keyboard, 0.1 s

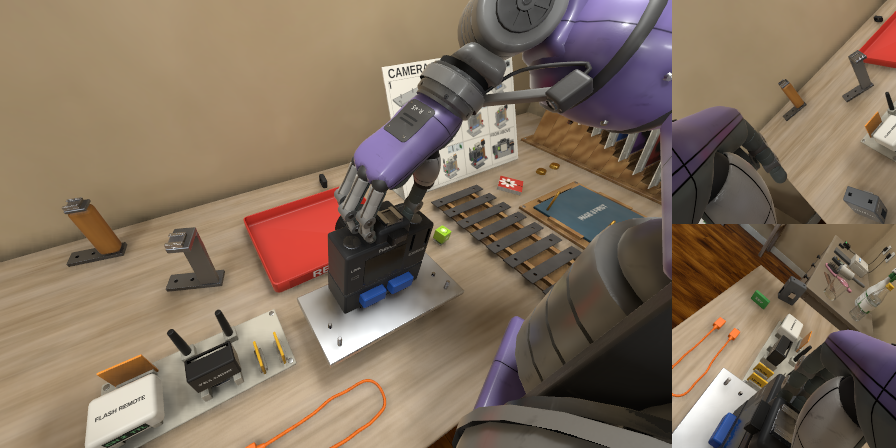R 62 232 252, -1 100 5, -88 1 -48, 42, tips 15 17 124, 21 74 125, 4 74 125, -13 74 121. L -398 105 -116, 0 100 0, 18 0 -98, 29, tips 15 -16 124, 15 -77 125, 7 -44 74, -10 -40 66. Base. Head -50 43. Camera 434, 0 68 73, 100 0 0

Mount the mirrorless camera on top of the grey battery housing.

R> thumb 0 -1 0 index 0 2 0 middle 0 2 0 ring 0 2 0
